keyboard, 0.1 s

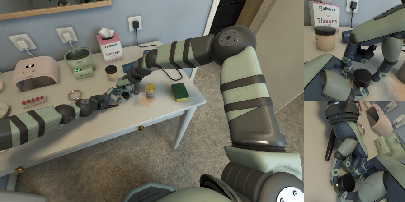R -125 513 437, 0 100 0, -95 0 32, 21, tips 13 16 104, 13 62 106, 5 37 62, -8 34 55. L -132 530 430, 82 55 18, 24 -3 -97, 15, tips 12 -22 105, 12 -61 105, 5 -38 52, -9 -36 47. Camera 542, 0 79 61, 100 0 0

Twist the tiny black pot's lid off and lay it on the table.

R> x6 thumb 0 -2 0 L> x15
